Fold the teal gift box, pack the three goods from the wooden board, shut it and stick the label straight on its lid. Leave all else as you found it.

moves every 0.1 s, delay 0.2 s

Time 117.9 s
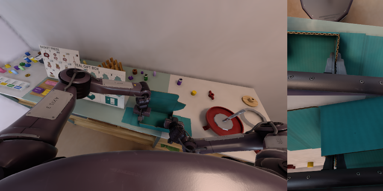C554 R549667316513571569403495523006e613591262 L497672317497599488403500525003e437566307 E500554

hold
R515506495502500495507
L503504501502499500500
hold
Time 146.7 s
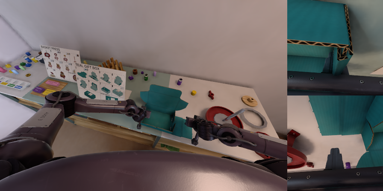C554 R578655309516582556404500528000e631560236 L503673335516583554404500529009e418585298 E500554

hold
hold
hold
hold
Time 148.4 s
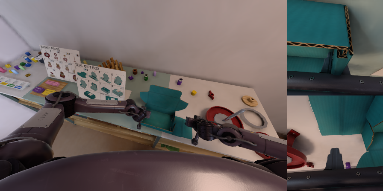C554 R578655309516582555404500528000e631560236 L503674334516584552404500529013e418585297 E500554

hold
hold
hold
L499517501505500499496
L499517500
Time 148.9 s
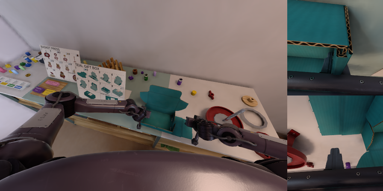C554 R578655309516582555404500528000e631560236 L503674334516584551405500530013e418585297 E500554

L499517500504500500500
hold
hold
L500518500505500499497
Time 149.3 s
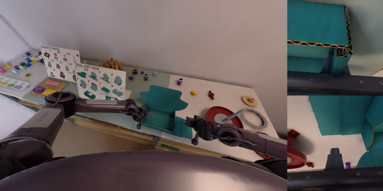C554 R578655309516582555404500528000e631560236 L503674334516584551405500530010e418585297 E500554

hold
hold
hold
L500512500
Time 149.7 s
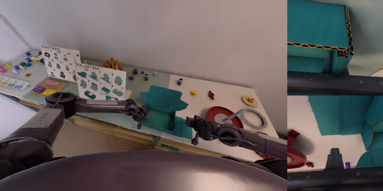C554 R579655309516582555404500528000e631560236 L503674335516584552404501529009e418586297 E500554

L500506499504501500505
L501500500
L502496500505501498500e500492504
L502494500
L501494500
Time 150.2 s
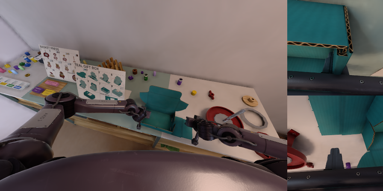C554 R578655308516582555404500528000e631559235 L502673333515585551404499529009e417586295 E500554

hold
hold
hold
hold
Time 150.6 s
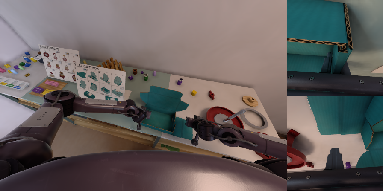C554 R578655308516582555404500528000e631559235 L503672333517582554405500530014e417584296 E500554

hold
L498500499
L497500499
hold
hold
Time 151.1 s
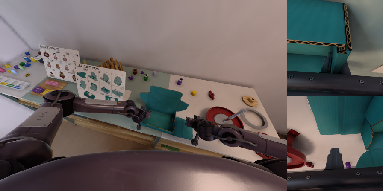C554 R578655308516582555404500528000e631559235 L503672333517582555405500530014e417584296 E500554

L499500499
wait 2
R499500499
R499501499499499500500
R498503500499499501500
R498504500499499501500
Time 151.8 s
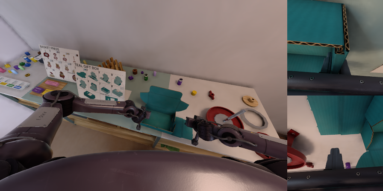C554 R578655308516582555404500528000e631559235 L503672333517582555405500530014e416584296 E500554

R498505499498498502500
R498505499497497502500e499502502
R498506499496497502500e500502504
R498506499496497503500e499502503
